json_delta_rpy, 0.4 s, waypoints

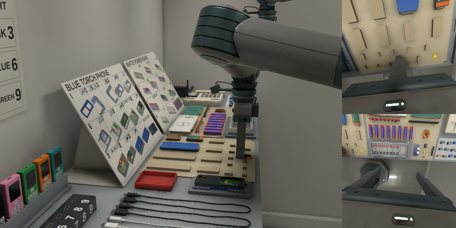R 451 -435 233, 0 0 -100, 0 -100 0, 128. L 481 -40 12, 2 0 -100, 10 -99 0, 0. Base. Camera 357 997 412, 30 -92 -26, -95 -31 -1

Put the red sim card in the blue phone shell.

{"right": {"position": {"x": 0.7, "y": 0.0, "z": -0.1}}, "left": {"position": {"x": -17.0, "y": -1.8, "z": -2.8}, "rotation": {"roll": 0.0, "pitch": 0.1, "yaw": 0.0}}, "base": {"forward": -0.1, "left": -0.1, "turn_left": 0.0}}
